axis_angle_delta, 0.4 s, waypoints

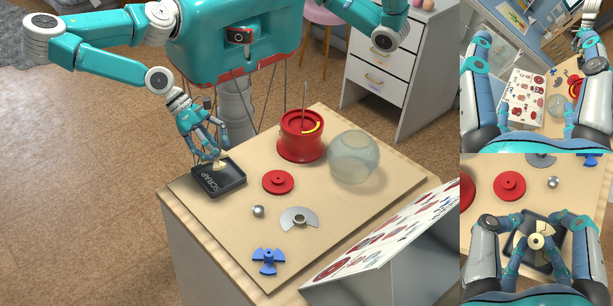R 437 -323 113, 66 28 -70, -16 -85 -50, 37, tips 0 -29 123, 29 0 123, 0 21 126, -23 0 126. L 374 118 410, 35 -93 -7, -94 -35 0, 126, tips 0 73 123, 73 0 123, 0 -73 123, -73 0 123. Camera 1170 -707 863, -64 37 -68, 53 85 -4

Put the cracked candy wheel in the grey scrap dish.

right position: 0.4 0.1 -1.5; rotation: -0.97 0.22 0.10 0.1; gripper: 3.3; thumb: 0.0 0.0 0.0; index: 0.0 0.0 0.0; middle: 0.0 -0.4 -0.1; ring: 0.4 0.0 -0.1
left position: 0.0 0.0 0.0
